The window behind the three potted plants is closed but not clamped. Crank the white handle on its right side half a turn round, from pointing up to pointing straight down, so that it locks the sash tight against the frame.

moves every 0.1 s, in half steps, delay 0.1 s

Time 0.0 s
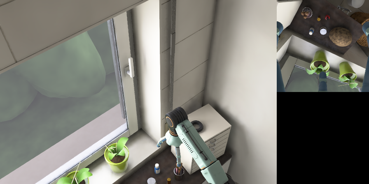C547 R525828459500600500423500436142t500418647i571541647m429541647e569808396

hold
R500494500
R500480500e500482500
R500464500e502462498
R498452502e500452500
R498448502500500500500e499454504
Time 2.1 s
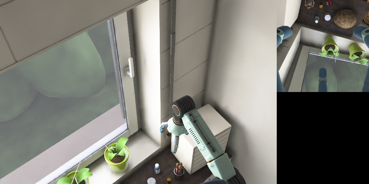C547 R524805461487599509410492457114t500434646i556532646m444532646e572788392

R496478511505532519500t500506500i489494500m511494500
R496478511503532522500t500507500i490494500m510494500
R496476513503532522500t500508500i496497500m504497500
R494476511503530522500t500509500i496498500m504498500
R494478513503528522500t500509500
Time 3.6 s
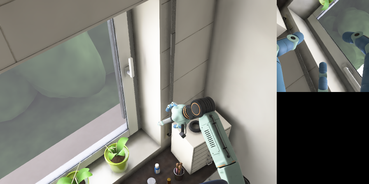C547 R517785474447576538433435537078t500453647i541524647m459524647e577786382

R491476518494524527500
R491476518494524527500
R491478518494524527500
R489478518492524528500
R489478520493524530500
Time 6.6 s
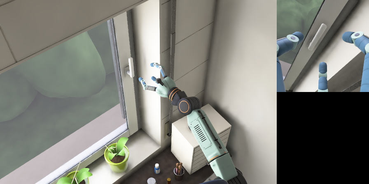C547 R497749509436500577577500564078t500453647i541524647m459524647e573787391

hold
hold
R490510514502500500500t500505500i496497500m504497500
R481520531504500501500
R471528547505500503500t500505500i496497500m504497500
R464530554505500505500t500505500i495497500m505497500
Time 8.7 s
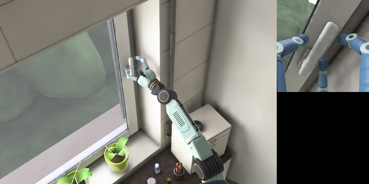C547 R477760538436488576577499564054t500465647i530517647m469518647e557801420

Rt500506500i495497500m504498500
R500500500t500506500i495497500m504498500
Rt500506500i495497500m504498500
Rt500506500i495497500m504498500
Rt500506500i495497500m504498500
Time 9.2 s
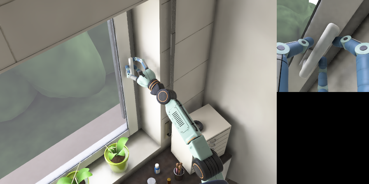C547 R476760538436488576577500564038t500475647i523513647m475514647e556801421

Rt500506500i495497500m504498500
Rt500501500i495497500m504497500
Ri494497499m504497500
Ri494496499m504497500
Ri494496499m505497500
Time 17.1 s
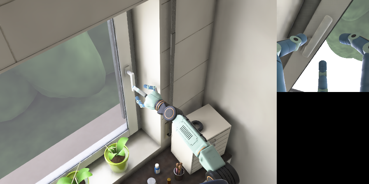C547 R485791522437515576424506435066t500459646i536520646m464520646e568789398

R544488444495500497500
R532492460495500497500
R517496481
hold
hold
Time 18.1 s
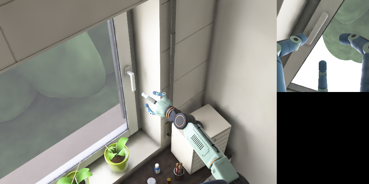C547 R495788509437520575424506435066t500459646i536520646m464520646e576786385

hold
hold
hold
hold
hold
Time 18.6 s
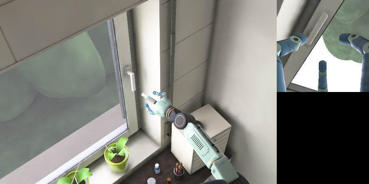C547 R495788509437520575424506435066t500459646i536520646m464520646e576786385

done
